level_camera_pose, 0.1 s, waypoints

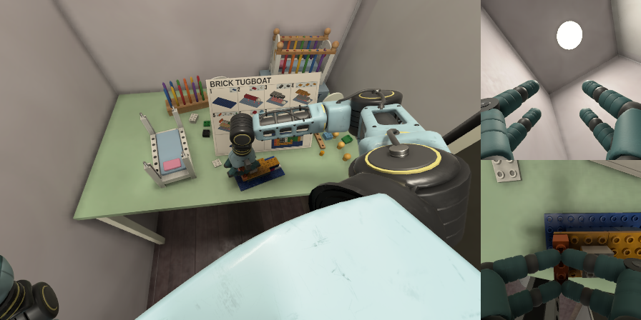R 6 592 333, 1 100 0, 93 -1 38, 0, tips 19 -8 109, 19 8 109, -19 8 109, -19 -7 109. L -315 170 9, 15 -95 27, 81 27 52, 46, tips 19 31 131, 19 -32 131, -19 -31 131, -19 31 131. Base. Head -34 57. Camera 659, 0 84 54, 100 0 0
R502648333501600500593499538000t500500500i500500500m500500500r500500500 L421542252515405527581527552046t500500500i500500500m500500500r500500500 B500500500 E500500

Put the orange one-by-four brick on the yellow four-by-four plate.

R501648333500600500593500537000t500510492i500485487m500485486r500514488 L421542252515405527581527552047t500501499 E502500
